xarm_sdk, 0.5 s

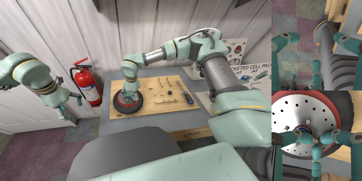R 460 -74 75, 0 0 -100, -24 -97 0, 16, tips 0 -16 133, 14 8 133, -14 8 132. L 393 241 148, 1 0 -100, 54 -84 0, 70, tips 0 43 147, 37 -21 147, -37 -21 147. Base. Head -13 49. Camera 102 -16 557, 63 -14 -76, -22 -98 0
right.set_servo_cartesian([460.2, -74.3, 74.9, 179.8, -0.2, -14.1])
right.set_gripper_position(94)
right.move_thumb(0.0, -15.9, 132.6)
right.move_index(13.6, 8.0, 132.8)
right.move_middle(-14.0, 7.6, 132.3)
left.set_servo_cartesian([393.3, 241.1, 148.5, 179.8, -0.2, 32.7])
left.set_gripper_position(416)
left.move_thumb(0.0, 43.1, 146.6)
left.move_index(37.1, -21.4, 147.0)
left.move_middle(-36.7, -21.2, 146.8)
base.move(0.0, 0.0, 0.0)
head.move(-12.6, 49.3)

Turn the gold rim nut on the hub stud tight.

right.set_servo_cartesian([460.2, -74.5, 74.7, 179.8, -0.2, -9.3])
right.set_gripper_position(40)
right.move_thumb(0.0, -10.9, 132.6)
right.move_index(9.5, 5.0, 132.8)
right.move_middle(-10.0, 5.6, 132.3)
left.set_gripper_position(418)
left.move_index(37.4, -21.5, 147.0)
left.move_middle(-36.9, -21.0, 146.8)
base.move(0.0, -0.1, 0.0)
